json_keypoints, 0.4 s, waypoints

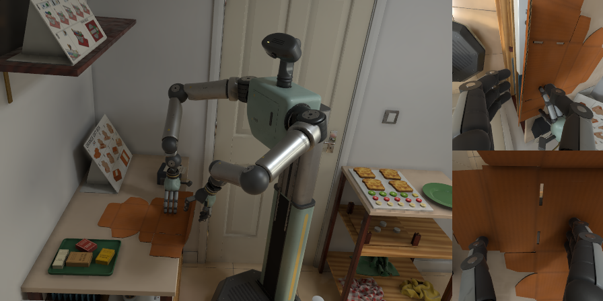R 448 -240 866, 2 1 -100, 43 90 1, 126, tips 0 -79 143, 23 75 146, 0 74 146, -23 74 147. L 420 -29 938, 30 -33 -90, 80 -42 42, 59, tips 0 39 145, 23 -37 146, 0 -38 146, -23 -37 147. Base. Camera 1047 1286 1972, -45 -78 -44, -88 46 8
{"right": {"points": [445.3, -240.7, 986.0, 416.3, -305.8, 864.9, 478.9, -173.8, 867.1], "thumb": [0.0, -78.9, 143.2], "index": [23.0, 75.4, 146.1], "middle": [0.0, 74.3, 146.2], "ring": [-23.0, 73.8, 146.6]}, "left": {"points": [384.5, 10.2, 1045.8, 452.1, -45.9, 955.0, 388.5, -12.4, 921.5], "thumb": [0.0, 39.5, 145.0], "index": [23.0, -36.8, 146.3], "middle": [0.0, -37.5, 146.5], "ring": [-23.0, -37.0, 146.7]}, "base": [0.0, 0.0, 0.000]}

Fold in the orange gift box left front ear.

{"right": {"points": [438.3, -238.2, 975.7, 415.9, -303.3, 855.3, 461.4, -171.9, 856.0], "thumb": [0.0, -69.4, 146.8], "index": [23.0, 69.8, 147.8], "middle": [0.0, 69.8, 148.4], "ring": [-23.0, 69.8, 148.2]}, "left": {"points": [394.8, 65.2, 1059.5, 474.5, 41.5, 962.5, 391.8, 45.5, 933.3], "thumb": [0.0, 42.9, 145.0], "index": [23.0, -41.3, 146.3], "middle": [0.0, -41.5, 146.4], "ring": [-23.0, -41.5, 146.7]}, "base": [0.1, 0.1, 0.000]}
